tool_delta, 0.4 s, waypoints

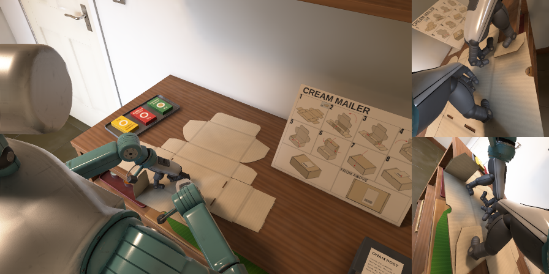R -80 834 602, 11 99 13, -23 -10 97, 30, tips 16 16 107, 16 78 108, 6 44 74. L -141 848 680, 1 100 0, -99 1 -16, 29, tips 16 -16 107, 16 -77 108, 6 -44 74. Base. Camera 847, -2 68 74, 100 3 0

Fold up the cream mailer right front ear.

R499500502499500498499t499499500i500500500m500500500 L501501506500500500501t501500500i500499501m500500500 B500500500
